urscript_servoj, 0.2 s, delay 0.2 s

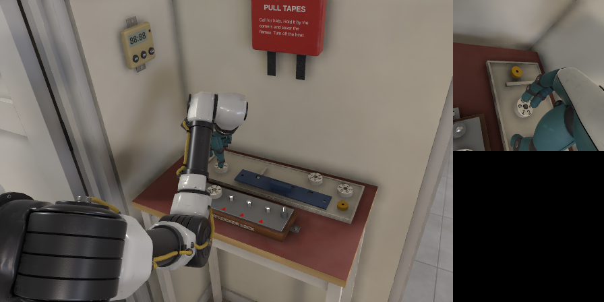R joints 43 5 87 22 -95 -22, 614 -214 954, 0 0 -100, 88 47 0, 47, tips 15 16 124, 24 78 125, 6 77 125, -10 40 66, -21 39 59. Torso joints 339. Base. Camera -214 -405 1525, 82 16 -54, 15 -99 -6
servoj([0.7580, 0.0921, 1.5245, 0.3811, -1.6501, -0.3860])
rq_move(129)
set_thumb([0.015, 0.016, 0.124])
set_index([0.024, 0.078, 0.125])
set_middle([0.006, 0.077, 0.125])
set_ring([-0.010, 0.040, 0.066])
set_little([-0.021, 0.039, 0.059])
set_torso([0.339])
set_base([0.000, 0.000, 0.0000])

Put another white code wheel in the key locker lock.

servoj([0.9648, 0.0972, 1.0862, 0.4777, -1.5014, -0.6428])
set_index([0.024, 0.079, 0.125])
set_ring([-0.010, 0.041, 0.065])
set_base([0.000, 0.000, 0.0004])
